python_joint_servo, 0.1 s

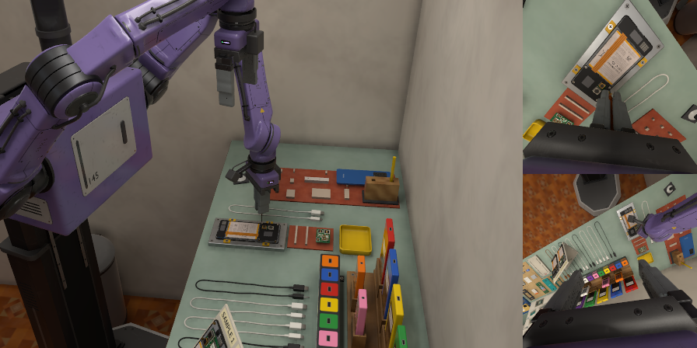R joints 143 -2 76 59 93 134 -168, 419 60 493, 0 0 -100, 0 100 0, 94. L joints 145 20 9 127 -43 -32 101, 393 236 76, 0 0 -100, -75 66 0, 7. Torso joints 750. Base. Camera 837 -819 955, -32 76 -56, 92 39 0
right.servo_j([2.489, -0.032, 1.324, 1.023, 1.631, 2.331, -2.937])
right.gripper.move(0.094)
left.servo_j([2.523, 0.345, 0.163, 2.220, -0.753, -0.565, 1.764])
left.gripper.move(0.007)
torso.move(0.750)
base.move(0.000, 0.000, 0.000)

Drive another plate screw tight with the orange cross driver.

left.servo_j([2.543, 0.207, 0.107, 2.221, -0.508, -0.463, 2.142])
left.gripper.move(0.000)
